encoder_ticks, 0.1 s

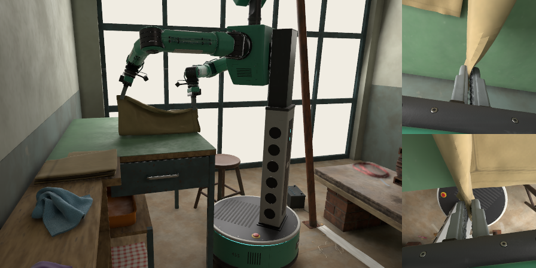R joints 70 5 -94 107 75 -82 58, 360 125 942, -12 11 -99, 69 -70 -17, 9. L joints 94 55 -108 96 -112 75 -90, 659 406 1017, 26 26 -93, -69 72 0, 4. Torso joints 731. Base. Camera -495 1640 1225, 46 -86 -25, -88 -47 1
2849,2105,973,3269,2897,1114,2707,9,3122,2678,824,3143,778,2899,1024,4,731,0,0,2048

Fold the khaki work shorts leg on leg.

2846,2152,985,3272,2910,1132,2659,5,3119,2606,819,3085,793,2892,1039,6,731,0,0,2048
